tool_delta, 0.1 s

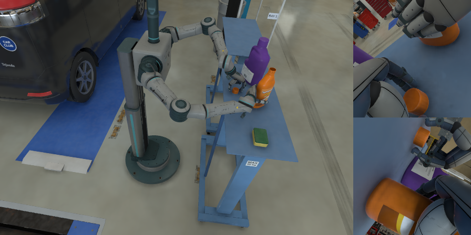R 523 780 924, 93 27 26, -27 1 96, 84, tips 15 -1 123, 21 98 121, 4 97 123, -12 99 119, -28 97 101. L 409 828 1034, 0 100 0, -100 0 -6, 50, tips 15 -15 122, 24 -80 123, 6 -80 123, -8 -31 78, -18 -32 70. Camera 1845, 3 73 69, 100 -4 0

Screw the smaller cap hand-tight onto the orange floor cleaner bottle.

R500500500500500500504t500497500i500501500m500501500r500501500l500500500 L500500500500500500499t500500500i500500500m500500500r500500499l500500501
